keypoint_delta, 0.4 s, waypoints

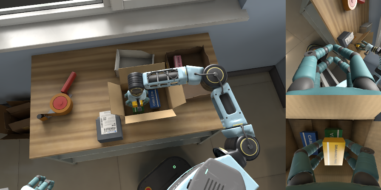R -24 1055 373, 0 100 0, -98 0 -18, 46, tips 19 -30 131, 19 33 131, -19 32 131, -19 -31 131. L -350 887 -8, 24 82 52, 34 -58 74, 0, tips 19 5 130, 19 -8 130, -19 -7 131, -19 6 130. Base. Camera 1156, 0 93 36, 100 0 0

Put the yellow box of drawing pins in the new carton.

R501521500485500498514499503t500509498i500485497m500484497r500514497 L500500500t500498499i500503498m500503498r500496499 B500500500
